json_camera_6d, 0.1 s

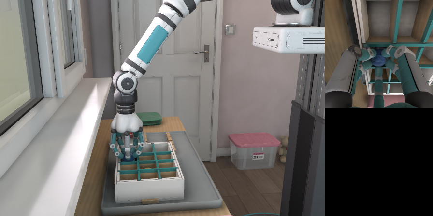R -118 157 1042, 1 96 27, 67 19 -72, 29, tips 0 -22 146, 22 -7 146, 13 18 146, -14 19 146, -23 -7 146. Base. Camera 1256, -1 -96 -27
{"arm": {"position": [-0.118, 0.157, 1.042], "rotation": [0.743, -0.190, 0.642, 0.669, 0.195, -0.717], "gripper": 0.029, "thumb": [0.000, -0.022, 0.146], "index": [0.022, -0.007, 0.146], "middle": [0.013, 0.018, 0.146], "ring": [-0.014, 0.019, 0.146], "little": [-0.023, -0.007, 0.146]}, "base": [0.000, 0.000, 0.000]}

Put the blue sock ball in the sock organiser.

{"arm": {"position": [-0.117, 0.159, 1.042], "rotation": [0.743, -0.188, 0.642, 0.669, 0.196, -0.717], "gripper": 0.015, "thumb": [0.000, -0.017, 0.144], "index": [0.014, -0.004, 0.143], "middle": [0.009, 0.013, 0.143], "ring": [-0.010, 0.014, 0.143], "little": [-0.016, -0.005, 0.143]}, "base": [0.000, 0.000, 0.000]}
